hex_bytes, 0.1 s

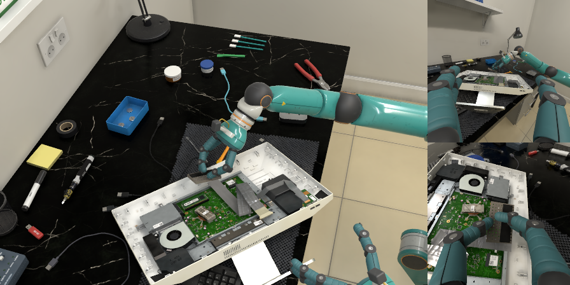R -65 1014 845, -59 62 -51, -61 7 79, 15, tips 0 -18 143, 12 2 140, -12 27 148. L 177 836 497, -51 7 86, 86 -3 52, 126, tips 0 75 145, 12 -74 147, -12 -74 147. Camera 1115, -3 73 68, 100 5 0

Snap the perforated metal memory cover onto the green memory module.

7FF7FA8987F680880FFFC800800800800800800800800800800800800800800800000800800800800800800800800800
